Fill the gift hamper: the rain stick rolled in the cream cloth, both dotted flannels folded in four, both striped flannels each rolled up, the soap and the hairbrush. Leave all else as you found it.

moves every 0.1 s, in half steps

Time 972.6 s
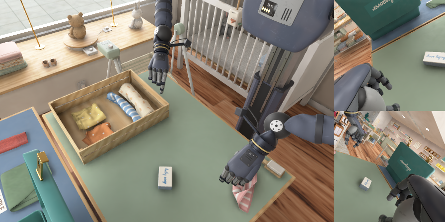C547 R498653421497591459494459409018t515524624i515570626m506544574r490541566l479539560e501585535 L552669337490599510569500572018t515476625i516430626m506457574r490460566l478461560e642588320

R527508509492496501500 L548532478501496504500e542496505
R525506506492496501500 L548534480
R523506506492496501500 L546534477502498502500
R521506506492496501500 L546534479504496503500
R519506505492496501500 L543536483503496505500
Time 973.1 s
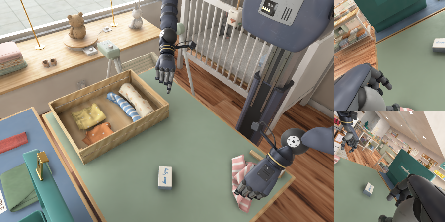C547 R504655423498588452498452412018t515524624i515570626m506544574r490541566l479539560e508590539 L564678331486598511567501574018t515476625i516430626m506457574r490460566l478461560e653588322

R518504503494496501500 L541536484503498505500
R516502503494498499500 L539536486505498505500
R512502502496498499500 L533534487506498503500
R510502500496498499500 L528530490504498503500
R506502499496498499500 L522524491504498503500
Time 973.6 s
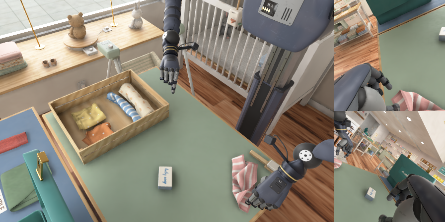C547 R508655423499585448500448415018t515524624i515570626m506544574r490541566l479539560e511593540 L574687328483597515566500575018t515476625i516430626m506457574r490460566l478461560e659589325

R502502500498498498500 L515518494
R500500500 L507508497
hold
hold
hold
L498506502t500501500i500499500
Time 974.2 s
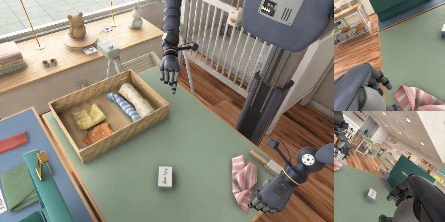C547 R509656423500585447500447415018t515524624i515570626m506544574r490541566l479539560e511593540 L576689327482597516565500576018t515476625i516430626m506457574r490460566l478461560e660590326

L496514501500498502500
L496518501t500501500
L496520501
L493518503e486510500
L496516501
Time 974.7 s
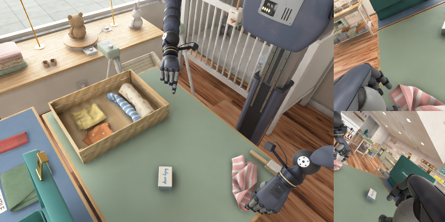C547 R509656423500585447500447415018t515524624i515570626m506544574r490541566l479539560e511593540 L575694328481597516565500576019t515477625i516429626m506456574r490460566l478461560e658593326

L498510500
hold
L500500500
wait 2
L500502500
L500504502
